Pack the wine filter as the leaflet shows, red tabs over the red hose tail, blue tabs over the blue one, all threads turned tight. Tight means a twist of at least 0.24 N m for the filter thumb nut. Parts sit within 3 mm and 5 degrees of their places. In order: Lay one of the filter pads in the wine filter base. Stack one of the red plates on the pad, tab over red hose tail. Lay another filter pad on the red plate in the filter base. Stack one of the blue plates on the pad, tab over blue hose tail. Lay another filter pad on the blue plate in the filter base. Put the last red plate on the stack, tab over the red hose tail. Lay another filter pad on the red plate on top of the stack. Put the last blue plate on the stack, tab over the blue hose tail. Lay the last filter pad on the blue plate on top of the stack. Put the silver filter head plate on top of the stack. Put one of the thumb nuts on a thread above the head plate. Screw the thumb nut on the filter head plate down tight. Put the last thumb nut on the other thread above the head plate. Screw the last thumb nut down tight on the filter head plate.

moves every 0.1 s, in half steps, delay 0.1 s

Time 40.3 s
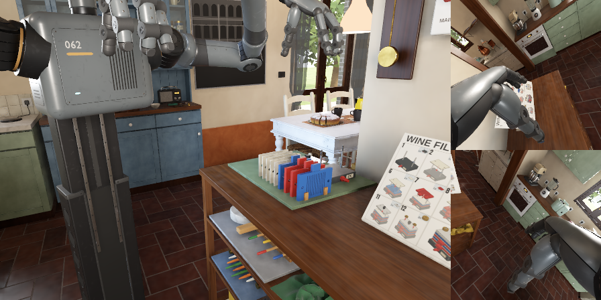C517 R475494340500600500572500430096t517487622i529606623m506607625r482607621e373483339 L548495426500600499429501570096t517513622i529394623m506393625r482393621e519497519

B552503563
B547503556
B542502550
R494498502 L496498501 B537502544
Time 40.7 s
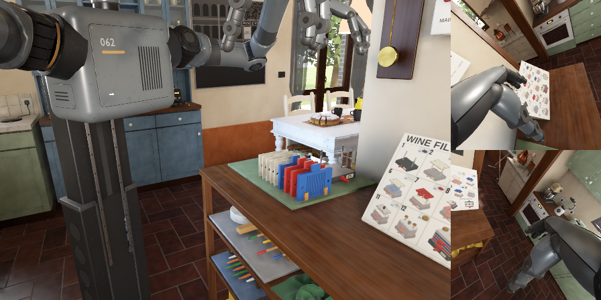C517 R515494343499600500584500446096t517487622i529606623m506607625r482607621e416483321 L570496442500600499416501555096t517513622i529394623m506393625r482393621e523497527

B532501536
B526501529
L494498500 B519501520
R494498500 B512500513
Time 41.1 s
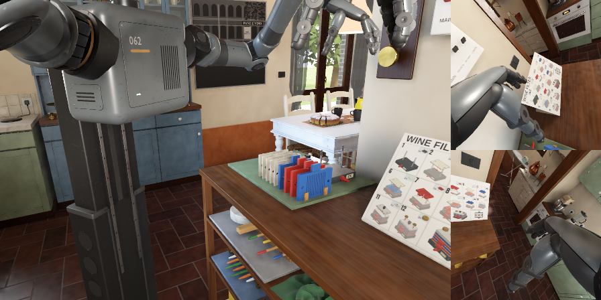C517 R538494348499600500590500456096t517487622i529606623m506607625r482607621e445483315 L581496452500600499411501545096t517513622i529394623m506393625r482393621e525497532

R491498499 L493496498 B506500506
hold
hold
hold
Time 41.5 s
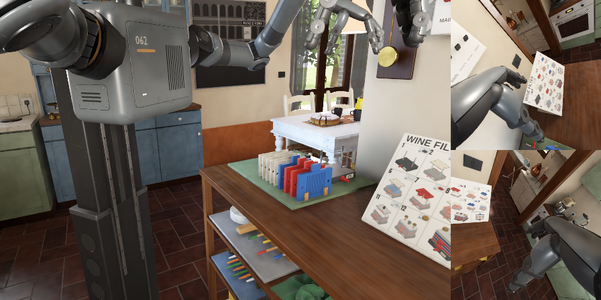C517 R540494348500600500590500457096t517487622i529606623m506607625r482607621e451483313 L583495453501600499410501544096t517513622i529394623m506393625r482393621e526497532

hold
hold
hold
hold
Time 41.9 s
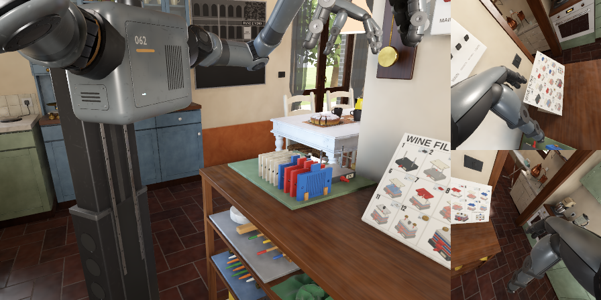C517 R540494349500600500590500457096t517487622i529606623m506607625r482607621e451483314 L583495453501600499410501544096t517513622i529394623m506393625r482393621e526497533

hold
L497500503r500501500
L494512523497506503500t500495502i499506501m500506500r501506500
L491530545494514508500t500489502i499511501m500512500r501512500
